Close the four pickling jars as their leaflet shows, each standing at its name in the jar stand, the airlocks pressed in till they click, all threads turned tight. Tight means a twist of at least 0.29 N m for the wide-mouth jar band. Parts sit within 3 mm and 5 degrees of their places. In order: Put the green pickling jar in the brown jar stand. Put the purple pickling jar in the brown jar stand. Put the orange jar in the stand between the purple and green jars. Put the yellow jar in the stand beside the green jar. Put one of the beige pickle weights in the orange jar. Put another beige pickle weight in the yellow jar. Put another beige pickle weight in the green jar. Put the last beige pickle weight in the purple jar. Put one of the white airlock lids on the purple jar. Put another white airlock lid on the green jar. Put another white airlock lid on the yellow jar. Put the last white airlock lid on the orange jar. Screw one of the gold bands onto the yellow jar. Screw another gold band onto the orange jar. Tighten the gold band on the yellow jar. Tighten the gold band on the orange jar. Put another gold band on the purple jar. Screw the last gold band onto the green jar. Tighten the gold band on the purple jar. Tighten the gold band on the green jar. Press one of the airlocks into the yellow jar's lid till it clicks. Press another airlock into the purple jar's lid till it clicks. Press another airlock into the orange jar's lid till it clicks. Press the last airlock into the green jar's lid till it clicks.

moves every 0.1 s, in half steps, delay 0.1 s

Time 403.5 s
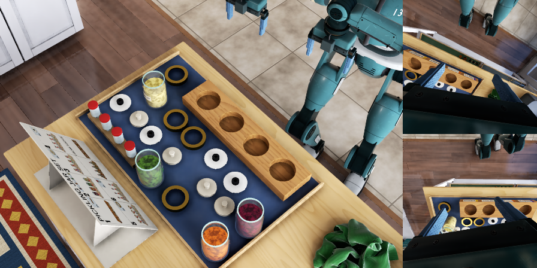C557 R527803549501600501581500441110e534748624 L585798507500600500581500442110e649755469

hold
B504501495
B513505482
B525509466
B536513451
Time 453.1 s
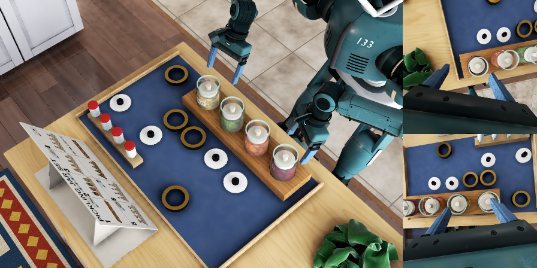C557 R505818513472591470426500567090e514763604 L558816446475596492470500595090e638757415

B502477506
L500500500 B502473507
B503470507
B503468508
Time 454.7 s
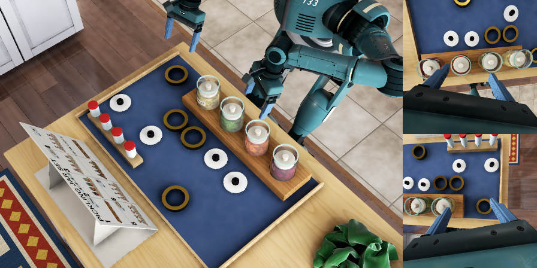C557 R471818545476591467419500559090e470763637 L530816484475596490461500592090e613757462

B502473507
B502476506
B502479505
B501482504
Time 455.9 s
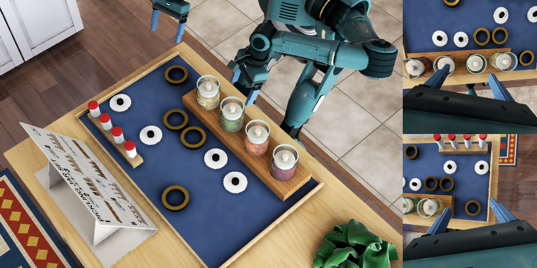C557 R461818553477591467418500557079e458763644 L522816493476597489458500591080e605757473

R468520482503504497465 L482528478504492495464
R459530474503506497500 L477542470505490493500
R450546468503506497500 L470556461505490493500
R443558464503506497500 L468566456505490493500
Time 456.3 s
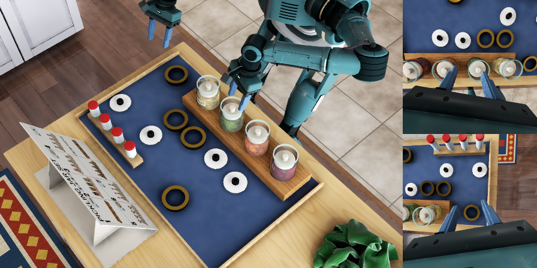C557 R450826547478593470421500561044e456766638 L516827485482598492451499587044e599760472

R441564463503506497500 L466570453505490493500
R441566463503508497500e491524450 L464572454502490494500
R442570465503508497500e493526450 L464576454502490494500
R443570464503506497500e495532447 L466576455505490493500
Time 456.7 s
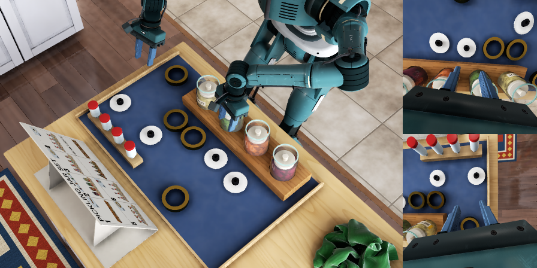C557 R439839540479594474424500565044e454772628 L509841476487599493445499584044e588768471

R443570464503506497500 L471576459505490493500
R443568464503506497500 L474572467502492494500
R444566466503506497500 L481564476501494496500e464528506
R447560465503506499500 L489554485501496498500e475526503
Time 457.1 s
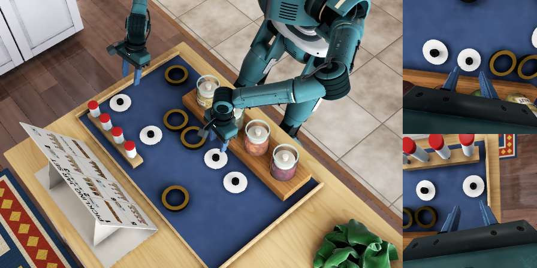C557 R425856532480596479427500568044e453781615 L504858468493600495440500580044e578776472

R456550470503508499500 L494540493e487520501
R464540476503508497500 L499526497
R474528484503506497500 L500512500
R484520492504506500500 L500506500
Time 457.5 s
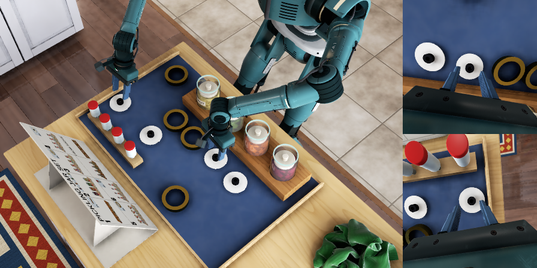C557 R419864528481597482430500571044e455788605 L503863468493600495439500580044e576780472

R493512497
R496504499500502500500
R500500500500502500500
hold
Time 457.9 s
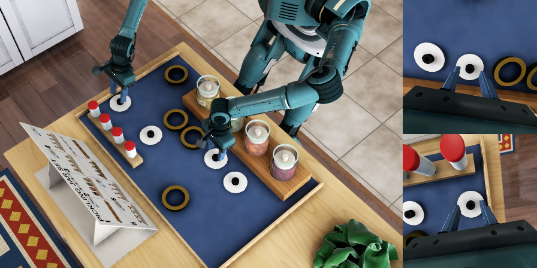C557 R418865528481597484432499573044e456789603 L503863468493600495439500580044e576780472

R501500498
hold
R500502500 L500502500
R500512500 L500510500
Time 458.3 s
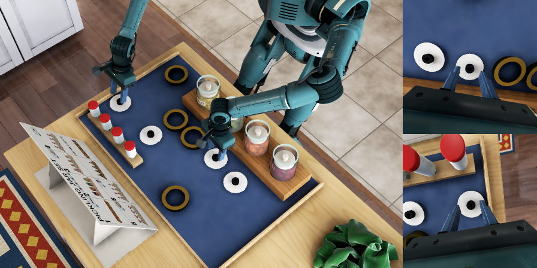C557 R418865527481597484432499573044e456789603 L503863468493600495439500580044e576780472

R500522500 L499522502
R500528500 L497528501
R499528502 L498528499
R500522500 L501522498
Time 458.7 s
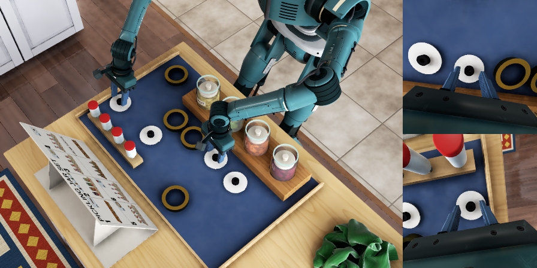C557 R418871528481597484432498573044e457792602 L503869468493600495439500580044e575783472

R500514500 L500516500
R500506500 L500506500
hold
R500500500500500500467 L500500500500500500467
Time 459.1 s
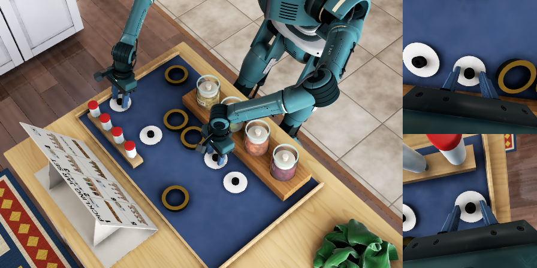C557 R418873528481597484432498573044e457794601 L503870468493600495439500580043e574784472

hold
hold
hold
hold
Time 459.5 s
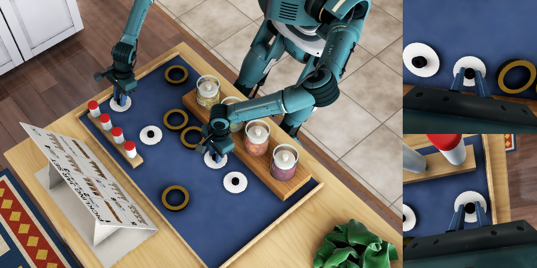C557 R418873528481597484432498573023e457794601 L503871468493600495439500580023e574784472

hold
R500498500 L500498500
R500488500 L502488501
R503474499 L503476499
R517458496 L503456499500498500500
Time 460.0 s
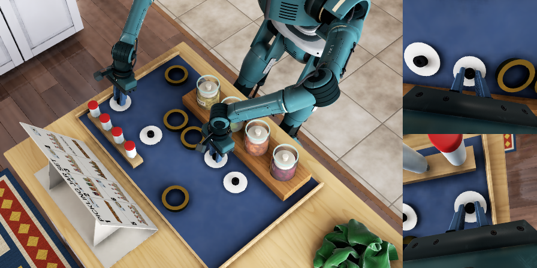C557 R418870528480597484432498573023e456792602 L503868468493600495439500580023e575782472

R536446490 L503438497500496500500
R558440483 L510422497
R576442480 L519414494500498500500
R588444476501498498500 L531410490500498500500
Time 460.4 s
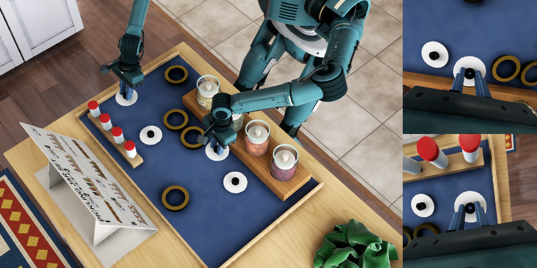C557 R430858524480597484432499573023e456783603 L505852467493600495438500578023e581775471

R593446475 L544412487e552454498
R596450472e516456480 L555420484501496498500
R598454473 L567430480
R598456473 L579444477500498500500
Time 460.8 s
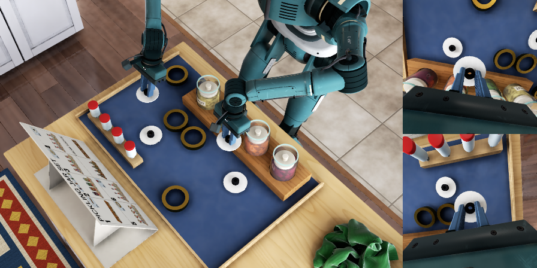C557 R453845517481597483431499573023e459774600 L519833463493600495436499577023e595766470

R600456474 L586458475500498500500
R600458472 L592474473
R600462472 L594488471501498498500
R602464472 L594500471501496498500
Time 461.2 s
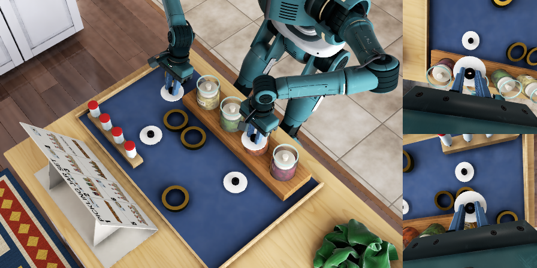C557 R474836510481597483431499573023e465768592 L539828457493600495435499576023e615768470

R603468471500498500500 L587508473
R603472471 L572512480500498500500
R603478471 L555516484
R600486472 L537518488499496497500
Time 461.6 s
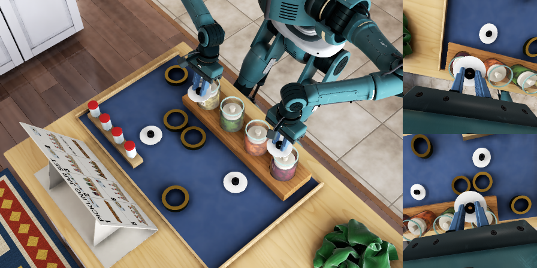C557 R497831504481597483431499572023e475764581 L554831453493600495434499575023e630775472

R595494474e554488452 L522516493
R579506478 L510512497
R562514483
R540520490 L500502500
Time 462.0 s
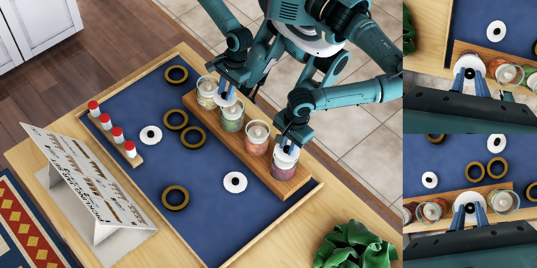C557 R513832499481597483431499572023e485763572 L556833453494600494433500574023e632776473

R522520493
R508516497
hold
hold
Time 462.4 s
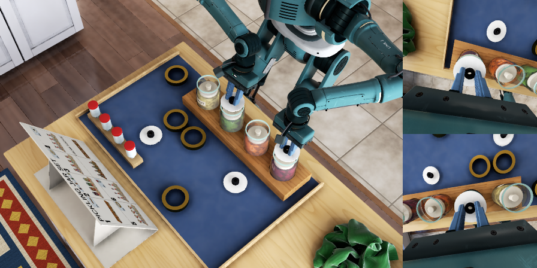C557 R515835498481597483431499572023e487764570 L556833453494600494433500574023e632776473

hold
R499506502 L500506500
R497512501 L498512499
R498518499 L498518499
R500520500 L500520500
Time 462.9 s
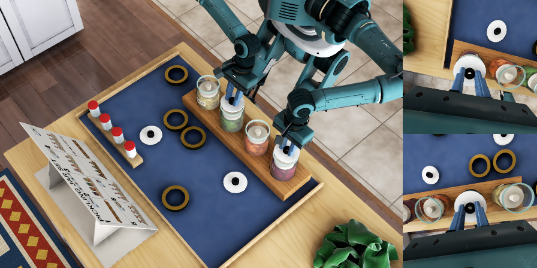C557 R514836498481597483431499572023e486765570 L556835453494600494433500574023e632777472

R500518500 L500518500
R500514500 L500514500
R500510500 L500510500
R500506500 L500508500
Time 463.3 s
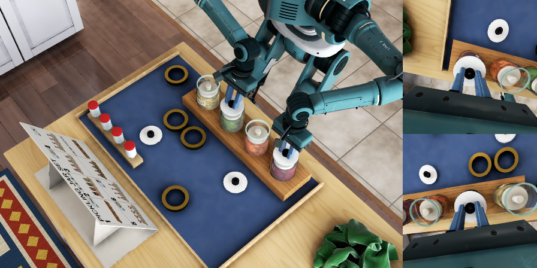C557 R514840498481597483431499572023e486767569 L556839453494600494433500574023e632777472

hold
hold
R500500500 L500500500
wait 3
R500500500500500500513 L500500500500500500513
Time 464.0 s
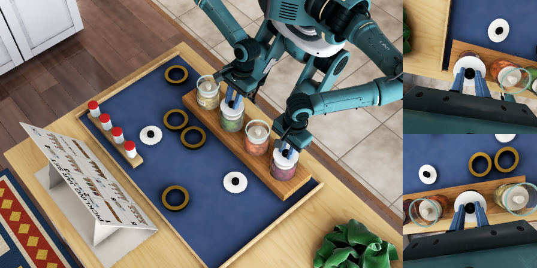C557 R514840498481597483431499572023e486767569 L556839453494600494433500574023e632778472

hold
hold
hold
R500496500 L500498500
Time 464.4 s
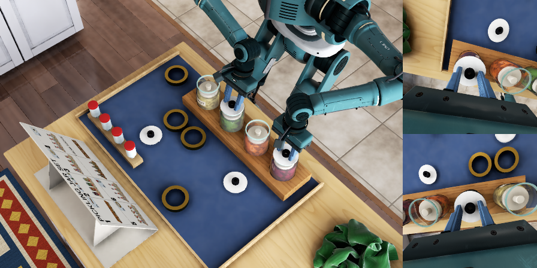C557 R514840498481597483431499572036e486767569 L556839453494600494433500574036e632778472

R500488500 L500488500
R492478499500498500500 L492480499
R475468497 L474474496500498500500
R455470496497496501508 L450478492500496500508
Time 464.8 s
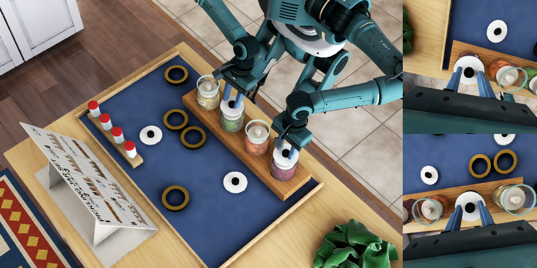C557 R512836498481597483430499571036e485765571 L553835452493600494432500574036e630776472

R430488493497492503500 L430494488500496500500
R414508491497492503500 L418512486500496500500
R408526489495492502500 L414528485500496500500
R410536489495492502500 L416542485500496500500e409496491
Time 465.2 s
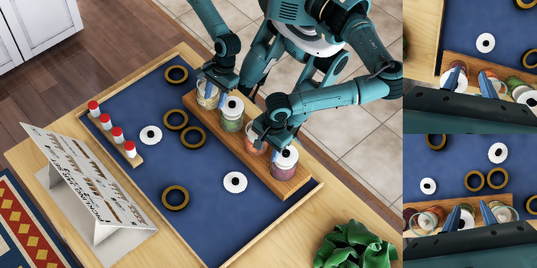C557 R495836497480596479426500567044e478767576 L537837449494600494430500571044e612772468

R412542490495492502500 L424554486499496502500e417506494
R412546490497492503500 L434564488499496502500
R414548491496492505500 L449574489499496502500
R416550492494492504500 L464574493499494502500
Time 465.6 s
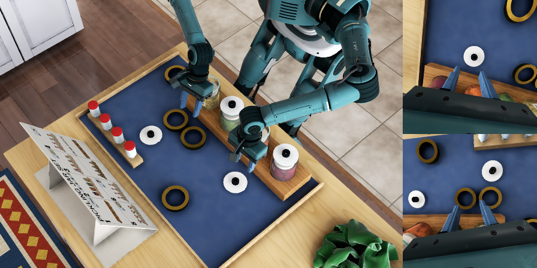C557 R473848495480594474422500562044e472775580 L521852447494600494427500569044e595776468

R416550492495492502500 L481564495
R418548490495492502500 L489552496498496499500
R422546492496492505500 L494538498500496500500
R428542492496492505500 L498524499499496502500
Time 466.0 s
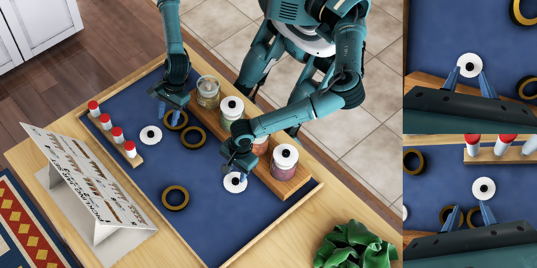C557 R456858493479593470418500557044e468784582 L519862446494600494425500566044e590781468

R439534492494492504500 L500512500499496502500
R453528495494494504500
R467522496494494504500
R482514497496494505500
